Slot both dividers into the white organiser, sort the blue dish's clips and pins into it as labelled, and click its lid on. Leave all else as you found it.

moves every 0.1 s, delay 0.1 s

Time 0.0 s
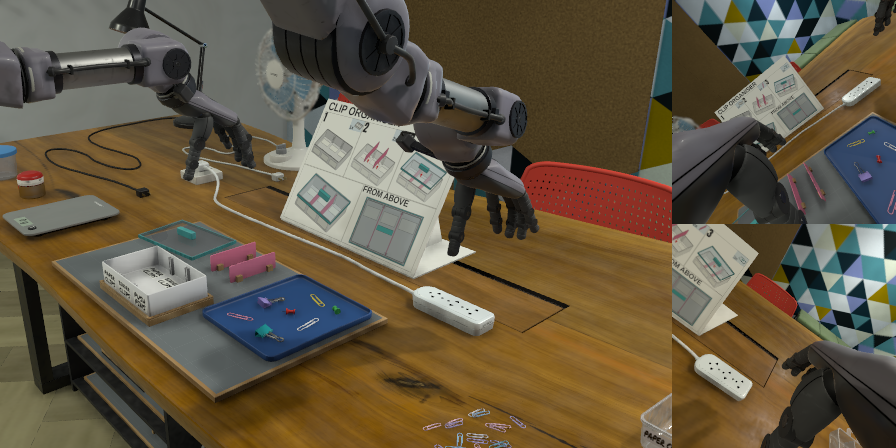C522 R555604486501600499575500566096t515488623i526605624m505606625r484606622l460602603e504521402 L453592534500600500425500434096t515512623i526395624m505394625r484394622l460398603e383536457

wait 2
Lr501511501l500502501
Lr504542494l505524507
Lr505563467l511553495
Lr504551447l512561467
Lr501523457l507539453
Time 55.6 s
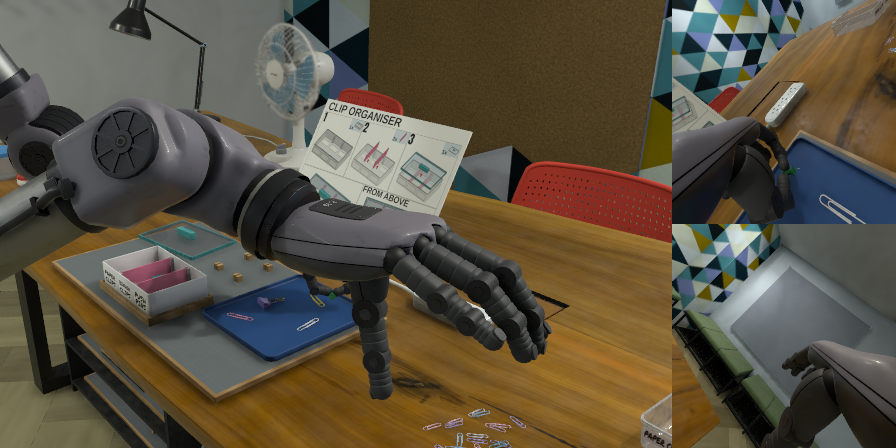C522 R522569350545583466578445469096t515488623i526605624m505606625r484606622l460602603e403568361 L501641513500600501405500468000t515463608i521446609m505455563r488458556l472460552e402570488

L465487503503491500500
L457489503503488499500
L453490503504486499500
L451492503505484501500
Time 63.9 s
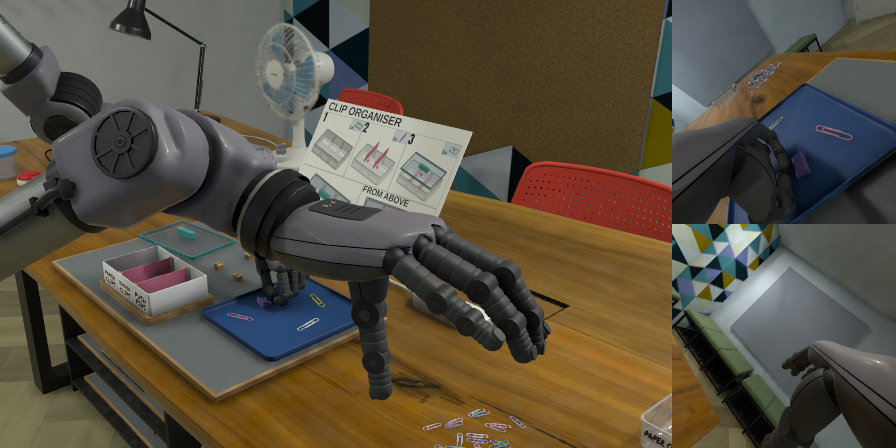C522 R522569350545583466578445469096t515488623i526605624m505606625r484606622l460602603e403568361 L478649521500600500437500577000t516465608i522444609m505457573r489460566l473463559e401563511

L500493500m500500497r500500497l500500498
L500492500m500500497r500500497l500499498
L500491500t501494498i500504498m500500497l500499498
L500490500i500505498m500500497r500499497l500499498
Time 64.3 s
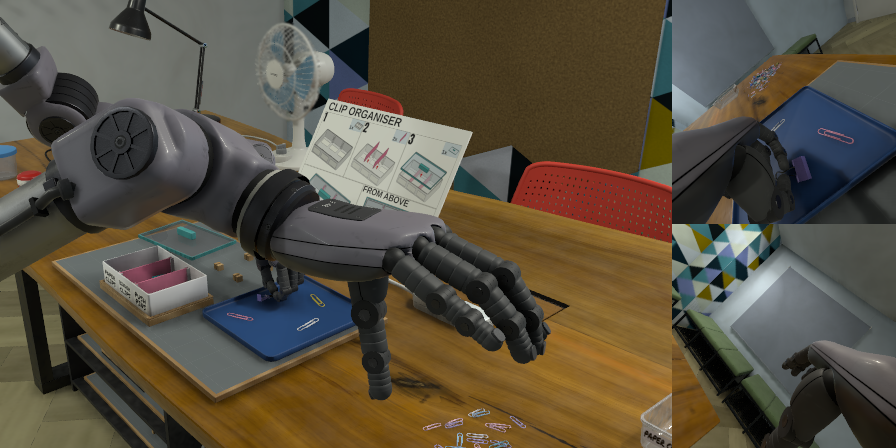C522 R522569350545583466578445469096t515488623i526605624m505606625r484606622l460602603e403568361 L478647521500600500437500577000t515465608i522446609m505457569r489460562l473462556e399563512

L500490500t502493497m500500497l500499498
L500494500t502492496m500500497r500499497l500499498
L500498500l500499498
Lm500499498r500499498l500499498
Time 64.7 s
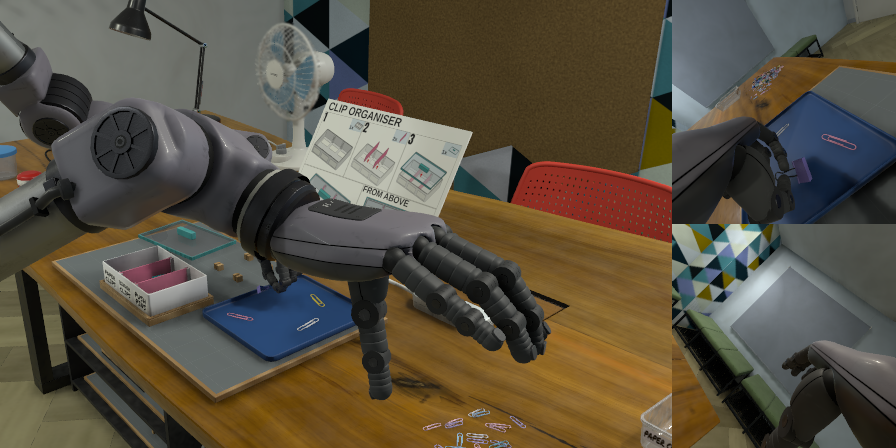C522 R522569350545583466578445469096t515488623i526605624m505606625r484606622l460602603e403568361 L477643521500600500437500577000t515465609i521447608m505457565r488459558l473461553e396564514

hold
L500498501500499500500
L496492501500497500500
L490486502501494499500
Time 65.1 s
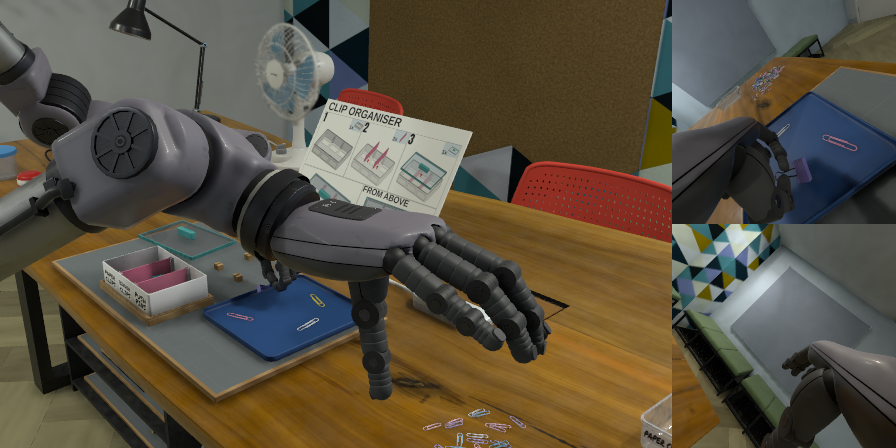C522 R522569350545582466578445469096t515488623i526605624m505606625r484606622l460602603e403568361 L477642521500600500436500577000t515464609i521447608m505456564r488458556l472460551e395564514

L480485503502489499500
L472487504502484499500
L471490503501482498500
L473492503501481498500
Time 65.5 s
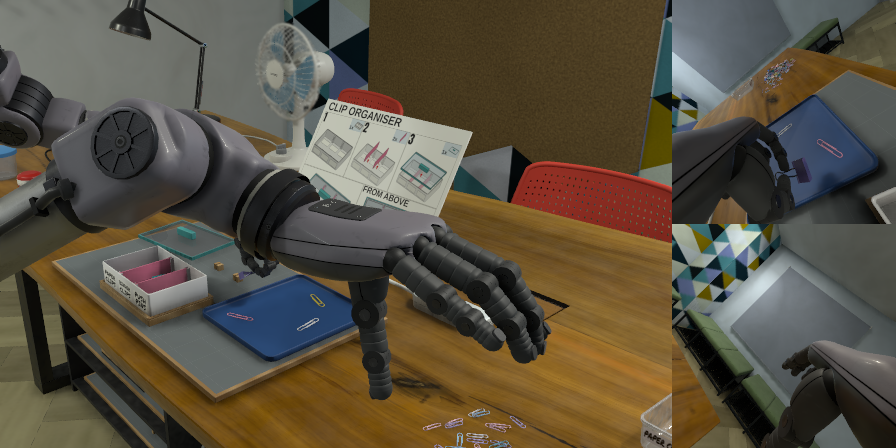C522 R522569350545583466578445469096t515488623i526605624m505606625r484606622l460602603e403568361 L470636523501600503425499566000t515464609i521447608m505456564r488458556l472460551e378565520

L476494503502482498500
L477495503502482498500
L477495503502481499500
L478496503503482499500
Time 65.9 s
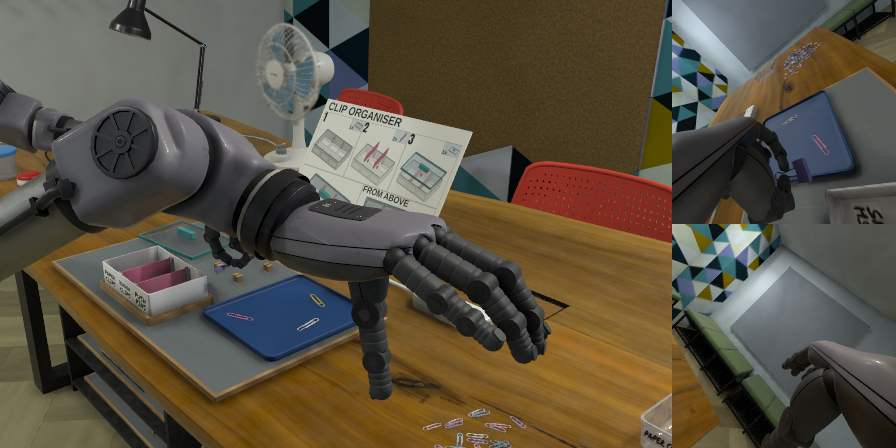C522 R522569350545583466578445469096t515488623i526605624m505606625r484606622l460602603e403568361 L457633525502600506408500539000t515464609i521447608m505456564r488458556l472460551e359563525

L479497502503482499500
L479497502502482499500
L479497503503482499500t502491495i500503500m500499499r500499499
L479497503503482500500
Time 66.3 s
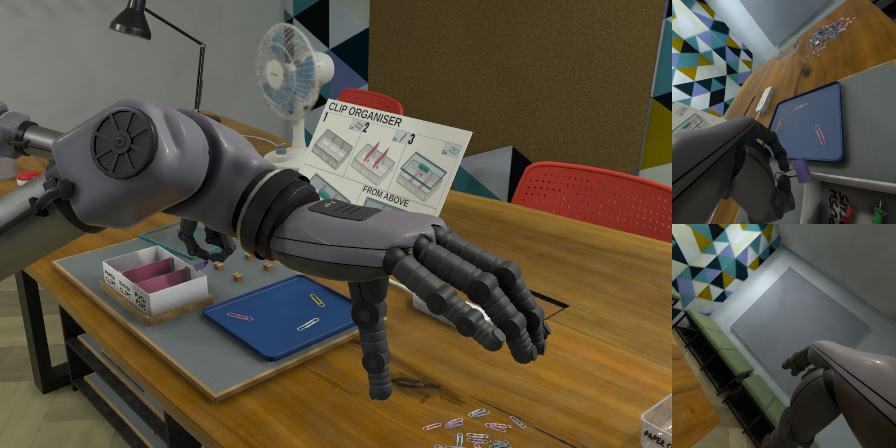C522 R522569350545583466578445469096t515488623i526605624m505606625r484606622l460602603e403568361 L448631526501599511401500512000t515464609i521447608m505456564r488458556l472460551e346562523

L478498503503481500500
L478498503503482500500
L477499503503482501500
L477499504503482501500
